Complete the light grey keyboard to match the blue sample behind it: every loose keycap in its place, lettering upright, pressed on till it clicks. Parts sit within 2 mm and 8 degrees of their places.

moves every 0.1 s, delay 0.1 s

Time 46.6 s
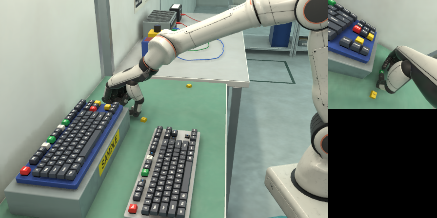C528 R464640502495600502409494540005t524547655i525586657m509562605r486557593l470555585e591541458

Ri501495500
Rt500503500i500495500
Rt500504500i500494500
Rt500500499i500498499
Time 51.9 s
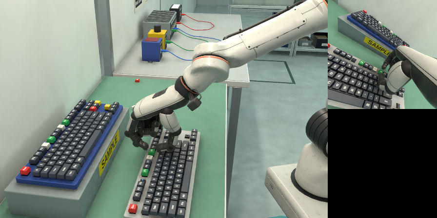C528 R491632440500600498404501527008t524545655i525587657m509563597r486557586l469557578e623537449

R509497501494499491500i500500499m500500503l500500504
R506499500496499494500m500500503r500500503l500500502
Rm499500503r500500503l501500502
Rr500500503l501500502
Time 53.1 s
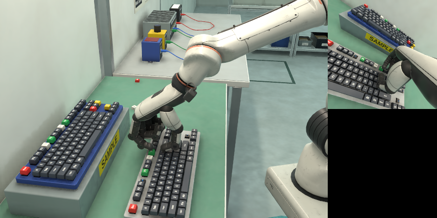C528 R493634440508599492404509526006t524546655i526585654m509562605r486557593l470555585e620537448

Ri499502504
Ri499503505
R503508499t501498500i499505505
R503499499i498506505
R503490499t500499500i498507505
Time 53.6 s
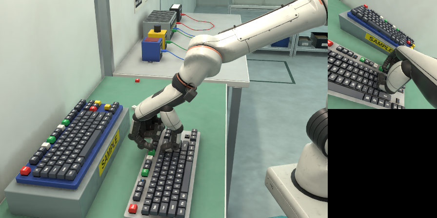C528 R494633440508599492404510526008t525544655i525587656m509562605r486557593l470555585e621537449

R503486501500500499500i498506504
R503483506500501500500i500501500
R509478521501503501500i501498498
R515475538502504502500i501497497
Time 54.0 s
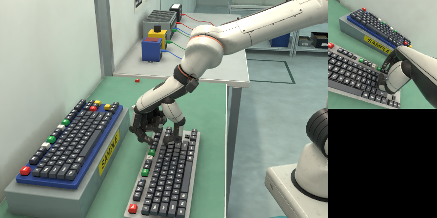C528 R496626444508599493405509528011t524544655i524591659m509562605r486557593l470555585e625537449

R515481552502506503500
R509491559503508503500
R499499561504508503500
R490504560504508504500
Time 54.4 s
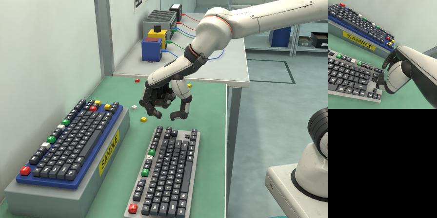C528 R499621468502600495408503538010t524544655i525589657m509562605r486557593l470555585e631538446

R480510556505508504500
R474514551505508503500
R472517540504506503500
R474519530504505503500
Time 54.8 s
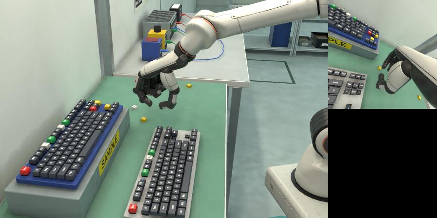C528 R489626490497600499412498547010t524544655i525589657m509562605r486557593l470555585e618537448

R480519519
R487516510503502502500
R495510504
R499506501
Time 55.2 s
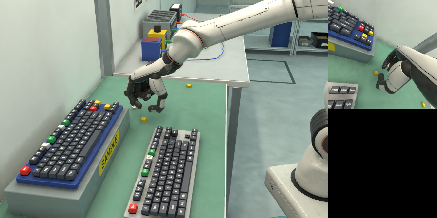C528 R483633496496600502414496550010t524544655i525589657m509562605r486557593l470555585e610537450

R500502500
hold
hold
hold
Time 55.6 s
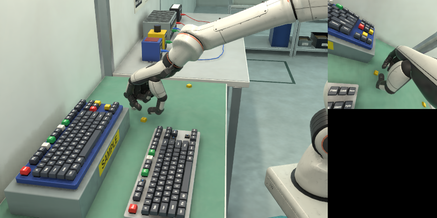C528 R483634496495600503414495550010t524544655i525589657m509562605r486557593l470555585e610537450

hold
R498505496
R497511493
R497514493500501500500
R499512496
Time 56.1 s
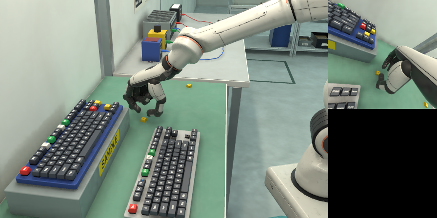C528 R482637494495600503414494551010t524544655i525589657m509562605r486557593l470555585e608537451

R500507498
R500503499
hold
hold
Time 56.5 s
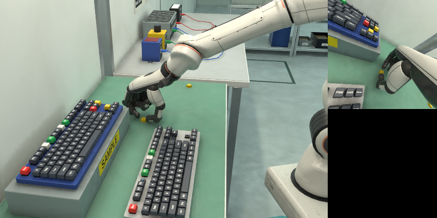C528 R482640493495600503414495551010t524544655i525589657m509562605r486557593l470555585e607538451

hold
Rt500504500i500495500
hold
Ri501495500
Rt500503500i501494500
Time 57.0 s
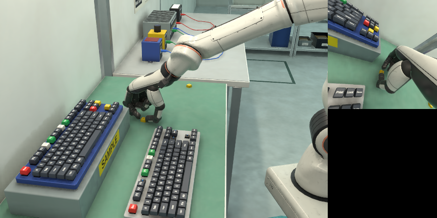C528 R482640493495600503414494551005t524548655i525585657m509562605r486557593l470555585e607538451

hold
Rt500503500i500494500
Rt500499499i500499499
Rt500502498i500497498m500500499r500500499l500500499
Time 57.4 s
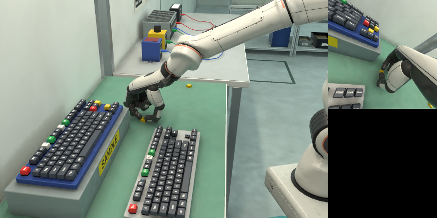C528 R482640493495600503414494551001t524549656i526581658m509562605r486557593l470555585e607537451

Rt501505497i501495496m500499495r500500496l501500496
Rt501506497i501494497r500500496
R501498500m500500495r500500496l501501496
R501496500t500507497m500500495r500500496l501501496
